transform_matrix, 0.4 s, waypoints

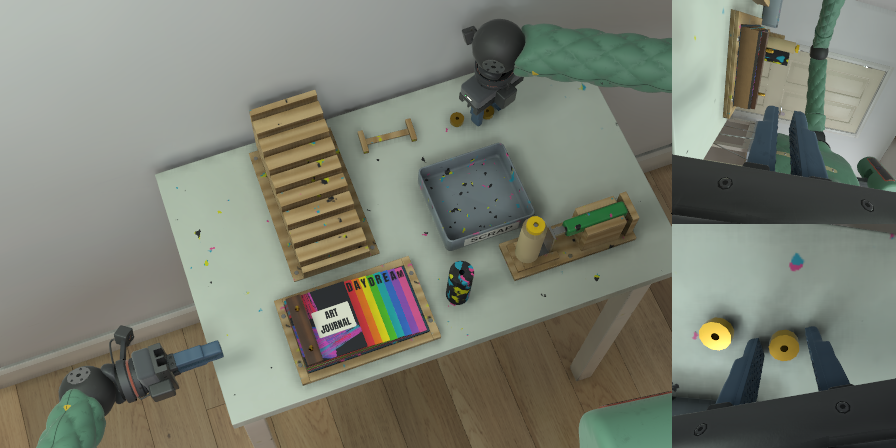R 841 -124 14, 0 0 -100, 37 -93 0, 40. L 531 460 83, 3 -100 0, 0 0 100, 12. Base. Camera -30 371 1708, 40 -9 -91, -30 -95 -4
right matrix: 0.928 0.373 -0.004 0.841 0.373 -0.928 0.000 -0.124 -0.004 -0.001 -1.000 0.014; gripper: 0.040
left matrix: 0.999 -0.004 0.034 0.531 0.034 -0.001 -0.999 0.460 0.004 1.000 -0.001 0.083; gripper: 0.012
base: 0.000 0.000 0.000

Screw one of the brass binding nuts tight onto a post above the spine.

right matrix: 0.928 0.373 -0.003 0.842 0.373 -0.928 0.002 -0.124 -0.002 -0.003 -1.000 0.016; gripper: 0.000
left matrix: 0.999 -0.004 0.034 0.531 0.034 -0.001 -0.999 0.460 0.004 1.000 0.000 0.084
base: 0.000 0.001 0.000
